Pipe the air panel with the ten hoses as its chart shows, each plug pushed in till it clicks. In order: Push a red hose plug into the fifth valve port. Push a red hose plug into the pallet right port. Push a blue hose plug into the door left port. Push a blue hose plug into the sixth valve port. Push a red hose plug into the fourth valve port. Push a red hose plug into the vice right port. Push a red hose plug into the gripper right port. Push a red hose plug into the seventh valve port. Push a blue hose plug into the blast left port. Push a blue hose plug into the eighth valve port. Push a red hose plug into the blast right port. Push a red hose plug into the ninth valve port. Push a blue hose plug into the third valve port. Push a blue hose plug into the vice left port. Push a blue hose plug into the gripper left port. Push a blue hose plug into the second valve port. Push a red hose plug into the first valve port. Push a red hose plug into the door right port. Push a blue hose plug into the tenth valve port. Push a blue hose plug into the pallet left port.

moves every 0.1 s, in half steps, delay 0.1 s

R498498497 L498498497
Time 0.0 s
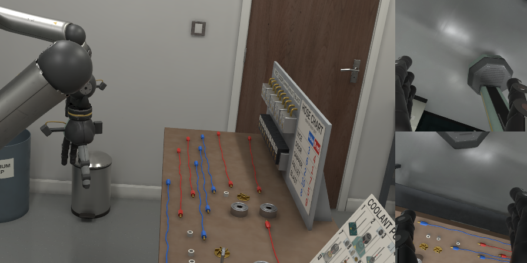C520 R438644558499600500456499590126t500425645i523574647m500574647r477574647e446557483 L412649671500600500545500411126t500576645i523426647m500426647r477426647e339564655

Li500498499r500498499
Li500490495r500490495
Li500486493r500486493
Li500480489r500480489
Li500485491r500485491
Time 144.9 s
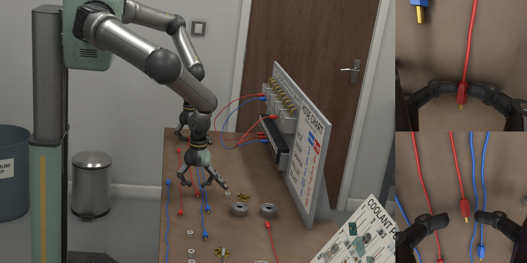C520 R518695652504600499600496507029t500476629i523598634m500522632r477601630e485579601 L511703780507600502400507493008t500515627i523408638m500490630r477410638e481585833

R498498501
hold
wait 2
R499504503500498500500
R501512502
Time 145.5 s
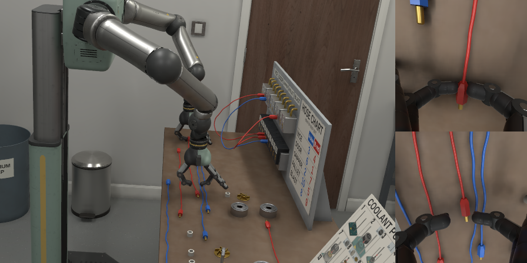C520 R519696652504600499600496508027t500477629i523598634m500521631r477601630e485580601 L511703780507600502400507493008t500515627i523408638m500490630r477410638e481585833

R504520502500496500500
R507524503499496498500
R507526503
R504526502499498498500
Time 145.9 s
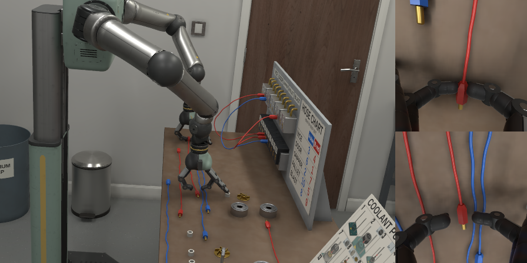C520 R520701653504600499599496510027t500477629i523598634m500521631r477601630e487583603 L511703780507600502400507493008t500515627i523408638m500490630r477410638e481585833

R501526502
R498524501t500498500i500505496m500499500
R496518500t500502500m500496501
R496514500m500502502
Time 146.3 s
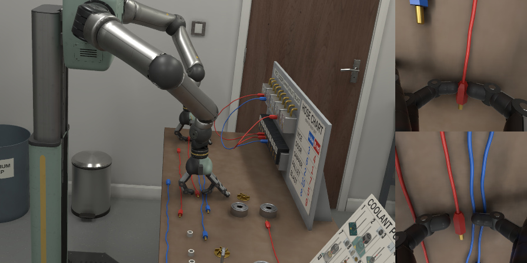C520 R521704653505600498599495511025t500477627i523600632m500520628r477601630e487585605 L511703781507600502400507493008t500515627i523408638m500490630r477410638e482585833

R496510500t500503502
R493508500t500503502i500502498
Rt500503502
R496506500t500503501m500502502
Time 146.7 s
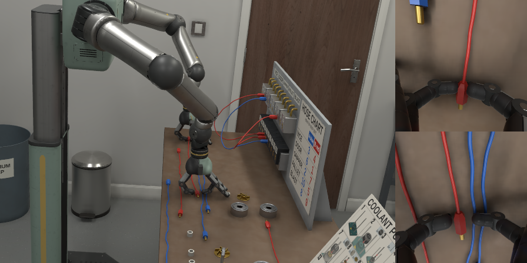C520 R520704653505600498599495511023t500481628i523601631m500521628r477601630e487585604 L511703780507600502400507493008t500515627i523408638m500490630r477410638e481586833

hold
Rt500502501m500502502
Rt500502501
hold
Rt500502501
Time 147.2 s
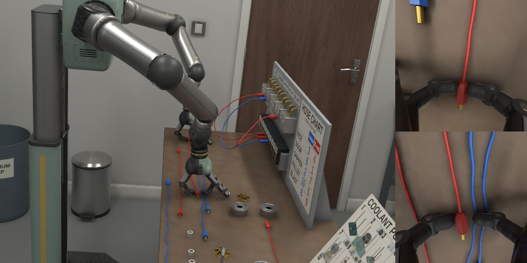C520 R520704653505600498599495511021t500483628i523600631m500522628r477601630e487585604 L511703780507600502400507493008t500515627i523408638m500490630r477410638e481585833

hold
Rt500502501
hold
hold
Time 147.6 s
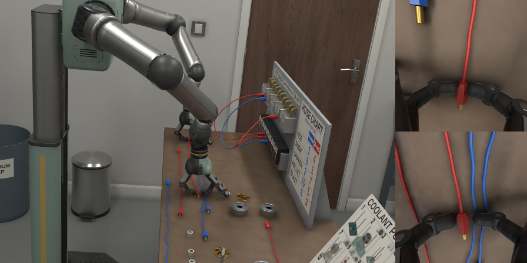C520 R520704653505600498599495511019t500485628i523600631m500522628r477601630e487585604 L511703780507600502400507493008t500515627i523408638m500490630r477410638e481585833

Rt500501501
Rt500501501
Rt500501501
Rt500501501
Rt500501501
Rt500501501
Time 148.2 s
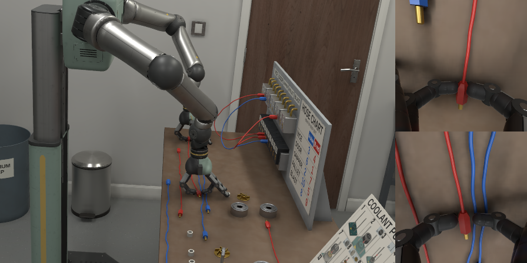C520 R520704653505600498599495511017t500487628i523600631m500522628r477601630e487585604 L511703780507600502400507493008t500515627i523408638m500490630r477410638e481585833

Rt500501501
Rt500501501
Rt500501501
Rt500499500i500502498m500497501r500501499
Rt500505496i500499501m500488496r500498501
Rt500510492i500496503m500479490r500496504
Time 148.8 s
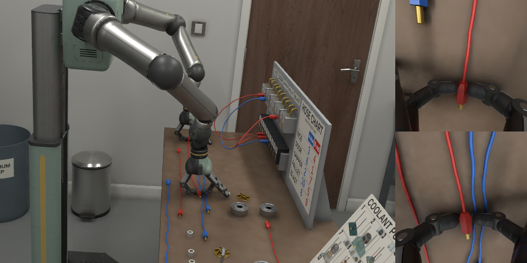C520 R521704653505600498599495511015t500488628i523600631m500521628r477601631e487585604 L511703780507600502400507493008t500515627i523408638m500490630r477410638e481585833

Rt500513491i500494505m500478488r500494505
Rt500510494i500494505m500483492r500495504
R495506499t500508496i500494505m500486495
Rt500506497i500495503m500489497
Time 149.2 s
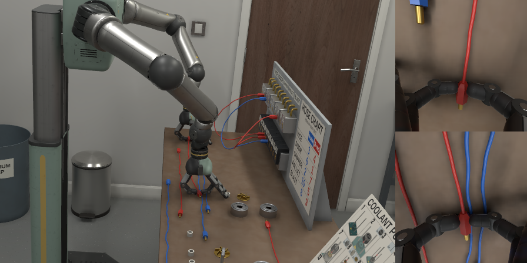C520 R521704653505600498599495511010t500490626i523597634m500517626r477596635e487585604 L511703781507600502400507493008t500515627i523408638m500490630r477410638e481585833

Rt500504499i500497502m500493499r500498502
Rt500502500i500499501m500496501r500499500
R495508499t500501501i500501499m500499502r500501499
Ri500503498r500503498
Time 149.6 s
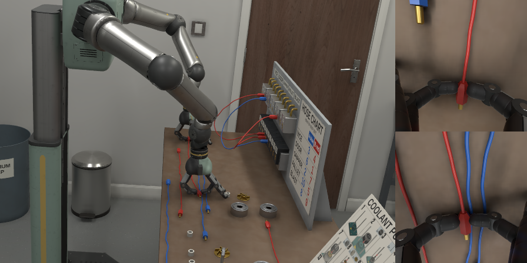C520 R521704653506600499599494511010t500489627i523595636m500517627r477594636e487585604 L511703781507600502400507493008t500515627i523408638m500490630r477410638e481585833

hold
Ri500503497r500504497
hold
hold
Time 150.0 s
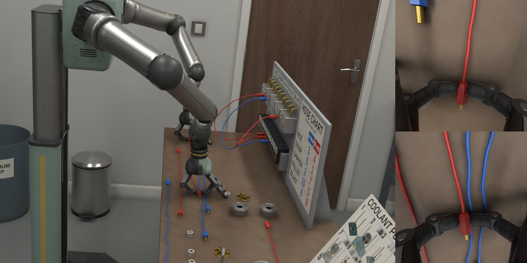C520 R521704653506600499599495511011t500489627i523596635m500517627r477597634e487585604 L511703781507600502400507493008t500515627i523408638m500490630r477410638e481585833

hold
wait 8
R498500501500500500500t500501500i500503497r500501499
R497504499t500497501i500504497m500500502r500502498
R497508499499500503500t500492502i500503497m500502502r500503497
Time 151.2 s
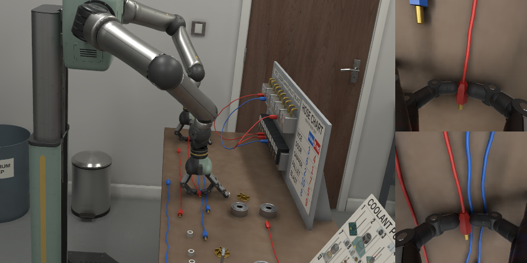C520 R521704653506600499599494511011t500489627i523595636m500517628r477598633e486585604 L511703780507600502400507493008t500515627i523408638m500490630r477410638e481585833

R495508499t500489502i500505496m500504503
R495508499499500503500t500489502i500505495r500503498
Rt500489503i500505496m500505504
Rt500490503m500506505r500504496
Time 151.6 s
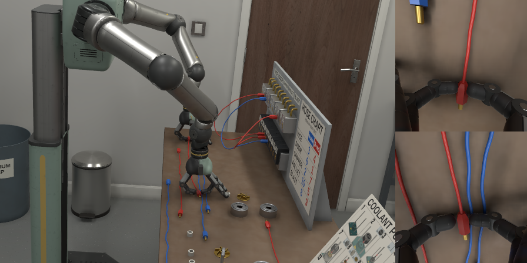C520 R521704653505600499599495511018t500482627i523600631m500517627r477598633e487585604 L511703781507600502400507493008t500515627i523408638m500490630r477410638e481585833

Rt500491503i500504497m500507505r500504497
Ri500502498
Rt500493504m500508506
Rm500509506
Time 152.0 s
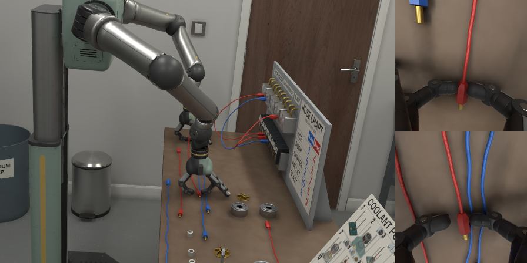C520 R521704653505600499599495511024t500476627i523603629m500518628r477602629e487585604 L511703781507600502400507493008t500515627i523408638m500490630r477410638e481585833

R495508499t500495504m500510507
R496506498m500510507
R496504498t500496504m500511507
R496498498
R498484497t500498503m500511506
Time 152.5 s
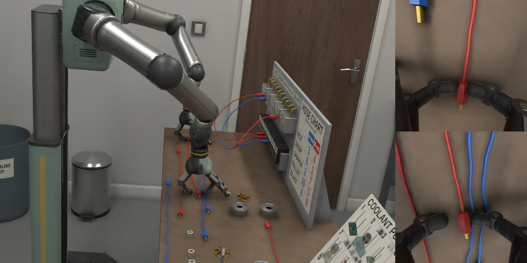C520 R520703653504600499599496511028t500474630i523603629m500520630r477602629e487584604 L511703781507600502400507493008t500515627i523408638m500490630r477410638e481586833

R501470497t500500501
R499462498501500502500t500504499m500502500
R497466499t500505497m500494496
R497478499t500504498m500493496
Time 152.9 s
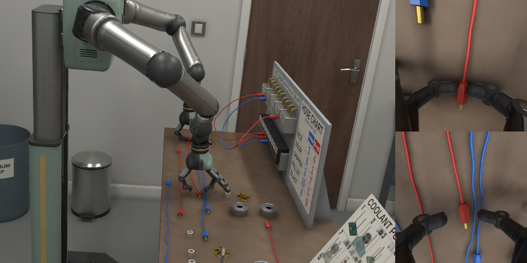C520 R520697652504600499599496511036t500474631i523603629m500528635r477602629e485581601 L511703780507600502400507493008t500515627i523408638m500490630r477410638e481585833

Rm500494497
R498498501
R498498501
hold
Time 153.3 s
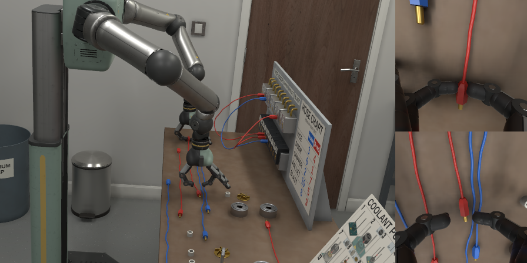C520 R520695652504600499599496511026t500477629i523603629m500521631r477602629e485580601 L511703780507600502400507493008t500515627i523408638m500490630r477410638e481585833

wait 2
R501502502498502501500
R502506503
R505512504500502500500
R505514504501504497500
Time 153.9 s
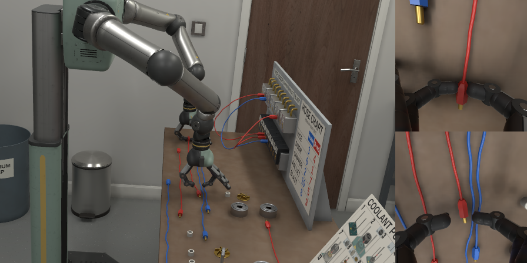C520 R521697653503600498599497510026t500478629i523603629m500521631r477602629e486581603 L511703780507600502400507493008t500515627i523408638m500490630r477410638e481585833

R504514502
R504514502
R501516502
R497514502
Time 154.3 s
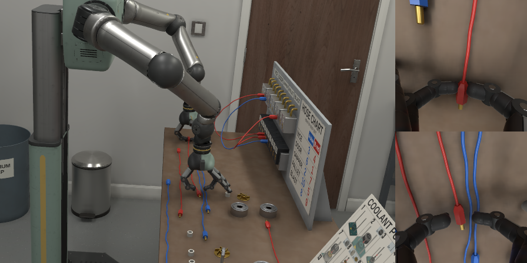C520 R522701653504600499600496508026t500478629i523603629m500521631r477602629e487584604 L511703780507600502400507493008t500515627i523408638m500490630r477410638e481585833

R494508501e506498506
R490502499e504496502
R481498500
R471498499
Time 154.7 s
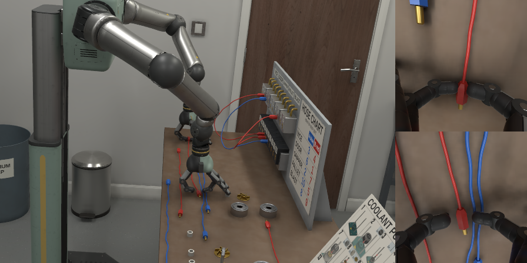C520 R520702653504600499600496508026t500478629i523603629m500521631r477602629e486583603 L511703780507600502400507493008t500515627i523408638m500490630r477410638e481586833

R469498500
R471498499
R481488500
R496478500
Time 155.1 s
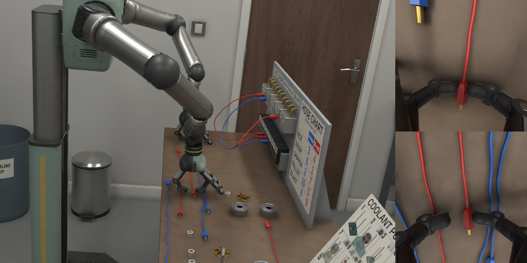C520 R514701653504600499600496508026t500478629i523603629m500521631r477602629e484583601 L511703780507600502400507493008t500515627i523408638m500490630r477410638e481586833

R504474502
R504474502
R503484501
R500494500
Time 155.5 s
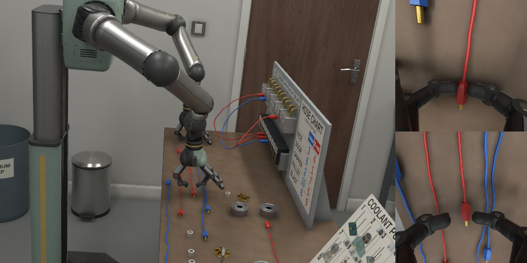C520 R515696653504600499600496508026t500478629i523603629m500521631r477602629e484581600 L511703780507600502400507493008t500515627i523408638m500490630r477410638e481586833

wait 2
R500502500
R501508502500502500500
R503514501
R504518500500504500500
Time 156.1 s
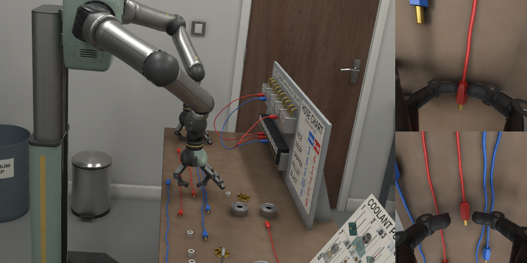C520 R516698653504600499600496507026t500478629i523603629m500521631r477602629e484582601 L511703780507600502400507493008t500515627i523408638m500490630r477410638e481586833

R504520500
R503522501
R501522502
R500522500
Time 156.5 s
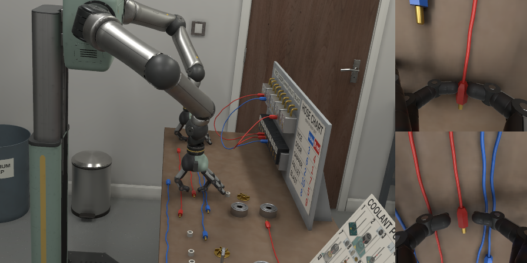C520 R517703653504600499600496506026t500478629i523603629m500521631r477602629e485585602 L511703780507600502400507493008t500515627i523408638m500490630r477410638e481586833

R498518501t500502500m500496500
Rt500502501m500495500
R498508501t500502501m500495500
R500506500t500503501m500495500
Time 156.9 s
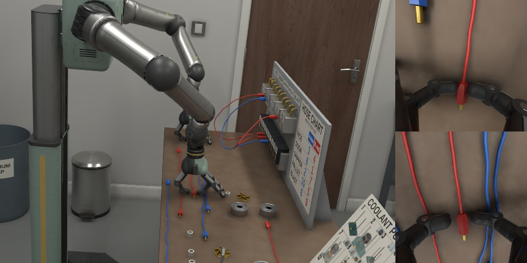C520 R517704653504600499600497506021t500479627i523603629m500518630r477602629e485586603 L511703781507600502400507493008t500515627i523408638m500490630r477410638e482586833

R500504500m500495500
hold
Rt500503501m500496500
Rt500503501m500496500
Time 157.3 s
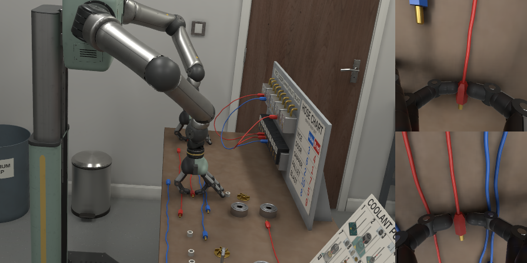C520 R517704653503600499600497506015t500480628i523603629m500513630r477602629e485586603 L511703780507600502400507493008t500515627i523408638m500490630r477410638e481586833

Rt500501501m500500501
Rt500505498i500497502m500490495r500498502
Rt500512494i500494505m500481487r500494505
Rt500517491i500494505m500474481
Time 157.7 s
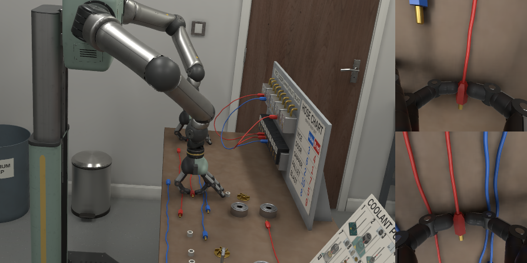C520 R517704653504600499600496506011t500482627i523601630m500510630r477602630e485586603 L511703780507600502400507493008t500515627i523408638m500490630r477410638e481586833

Ri500494505r500494505
R500504500t500517491i500494505m500477485r500494505
Ri500494505r500494505
Ri500493505r500494505
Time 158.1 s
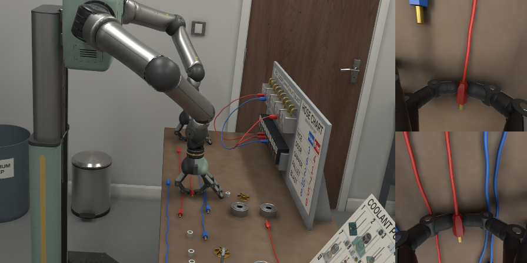C520 R517704653504600499600496506008t500482627i523597634m500508628r477596635e485586602 L511703781507600502400507493008t500515627i523408638m500490630r477410638e481586833

Rt500518490m500477484r500493505
Ri500493505m500476484
hold
hold
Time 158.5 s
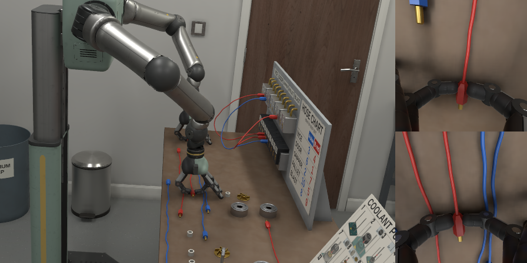C520 R517704653505600499600495506008t500483628i523594636m500508628r477594637e485586602 L511703781507600502400507493008t500515627i523408638m500490630r477410638e481586833

hold
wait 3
R495502499 L493500500
R494494501 L495492499
R494474506500498500500 L495472496500504504500
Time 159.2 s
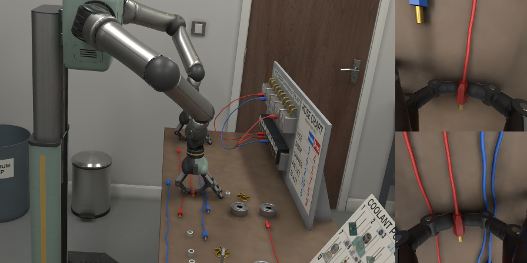C520 R517704653505600499600495506008t500483628i523593637m500508629r477593637e485585602 L510702780506600502400506493008t500515627i523408638m500490630r477411639e481585833

R493452511502492496500 L497446490498510501500t500484488m500523486r500506503
R490432518508480490500 L499418482496520498500r500505503
R489422525512470486500t500518489i500498501m500475482r500498501 L497402476494532494500e498442515
R490420529515464479500 L500394469494542490500r500504502e493438520
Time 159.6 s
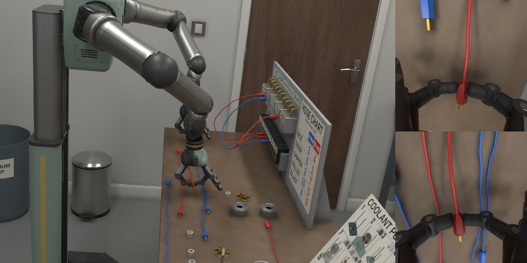C520 R516692656510599504598489516008t500483628i523589640m500508629r477589640e479579595 L510689777507600499400507505008t500515627i523413641m500490630r477418643e480576837

R488424530517460478500 L501398467494546490500r500504502e491446517
R487430533519456477500i500497502r500497502 L502406468492548491500e487452517
R489440532519456477500 L501416467491548489500e489456516
R489446532519458477500 L499424468491548489500
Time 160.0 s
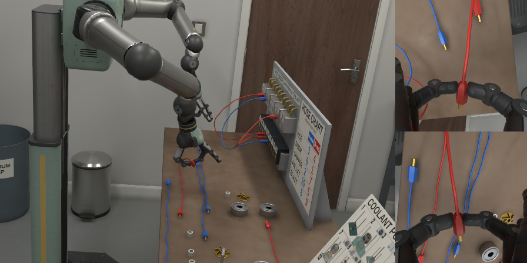C520 R514676663523595522585470543008t500483629i523586642m500508629r477586641e467574586 L511667770514599490409516538008t500515627i523413641m500490630r477422645e477565841

R490448534521458476500i500499500r500499500 L501426467491550489500
R489452532519458477500 L501430467491548489500
R489450532519456477500 L501428467490548487500
R489450532521456476500i500498501r500497501 L502428468490548487500
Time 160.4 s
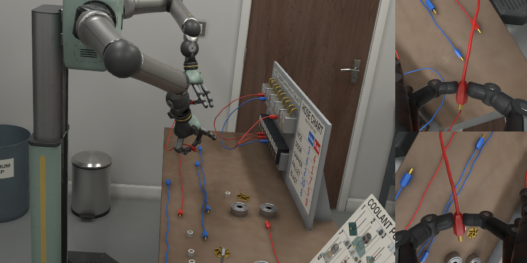C520 R513665671528586543561449561008t500483629i523584642m500508629r477584642e455572580 L511651762517596478431527567008t500515627i523413641m500490630r477422645e473558844

R489452532521458476500i500496502r500496502 L500434469493546488500e490470506
R491458528515464479500 L500450477495534491500
R494464522513470483500r500496502 L501468486495522496500
R495478515510480489500 L501484495497512499500
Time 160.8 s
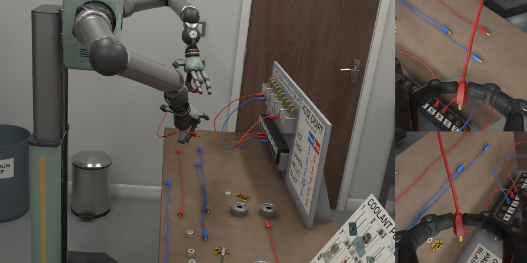C520 R511655678526574562531433567008t500483629i523581644m500508629r477581644e449571577 L512638756516594468457535583008t500515627i523413641m500490630r477422645e472554845

R498490508504490495500i500498501
R498496504502496499500
L496500500
R497498499
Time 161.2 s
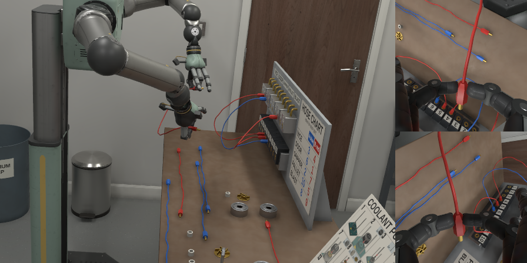C520 R511653679524571566524430567008t500483629i523579645m500508629r477579645e449571577 L512637756515593467460536584008t500515627i523413641m500490630r477422645e472553845

hold
hold
hold
L498500504
hold
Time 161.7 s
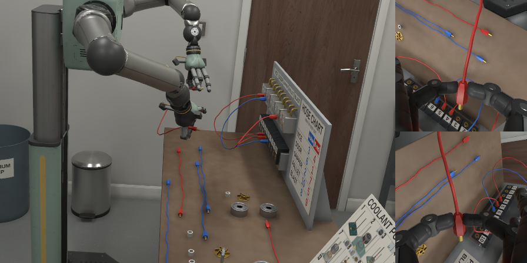C520 R511653679524571566524430567008t500483629i523579645m500508629r477579645e449571577 L512637755515593467460536584008t500515627i523413641m500490630r477422645e471554845

hold
hold
B503497500
B512489500
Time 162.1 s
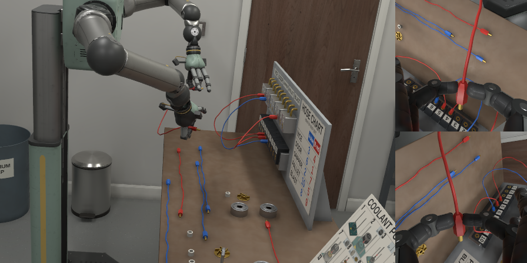C520 R511652679524571566524430567008t500483629i523579645m500508629r477579645e449571577 L512637756515593467460536584008t500515627i523413641m500490630r477422645e472554845

B524479499
B534471499
B538468499
B536468498
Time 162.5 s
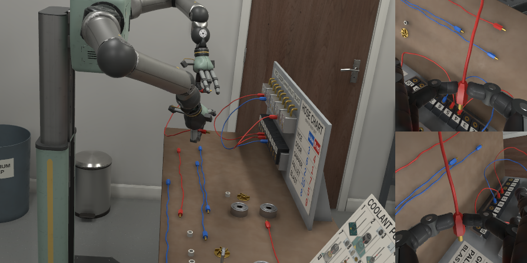C520 R525653668524571566524430567008t500483629i523579645m500508629r477579645e463571566 L526637744514593467460536584008t500515627i523413641m500490630r477422645e486554834

L497498502 B530474498
B518484500
B507495500
hold
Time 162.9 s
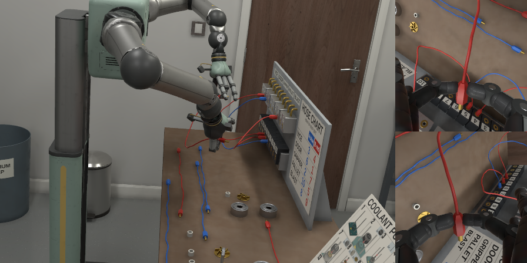C520 R535653659524571566525430567008t500483629i523579645m500508629r477579645e472571559 L536637736514594467460535584008t500515627i523413641m500490630r477422645e495554827

R492494510499500498500 L492498510499500498500
hold
hold
L507500491
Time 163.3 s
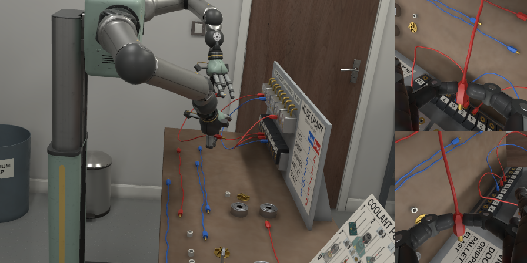C520 R533652661524571566524430567008t500483629i523579645m500508629r477579645e472571559 L535637738515593467460536584008t500515627i523413641m500490630r477422645e495554827

hold
hold
hold
R495498503
